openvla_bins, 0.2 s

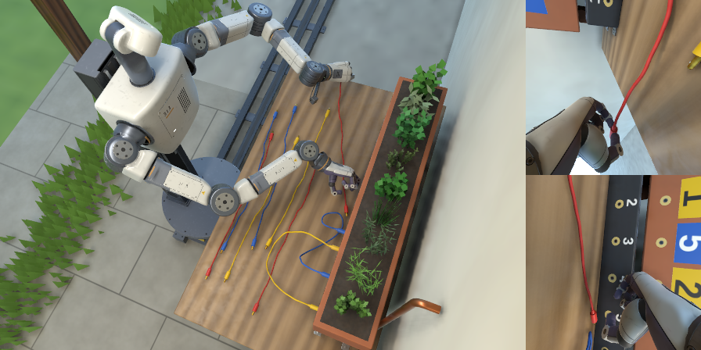R 294 66 1456, 26 93 28, 96 -27 2, 16, tips 17 25 106, 17 68 108, 6 44 74, -10 40 66, -21 39 59. L 321 -413 1675, 23 -38 89, -97 -16 19, 3, tips 18 -33 106, 19 -58 108, 6 -45 63, -10 -43 56, -22 -42 51. Base. Camera 1422, -10 -42 -90

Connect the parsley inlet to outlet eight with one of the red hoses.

128 125 130 129 131 134 43 128 128 128 128 128 128 128 128 128 128 128 128 128 128 128 127 119 131 128 128 128 0 128 128 128 128 128 128 128 128 128 128 128 128 128 128 128 128 128 128
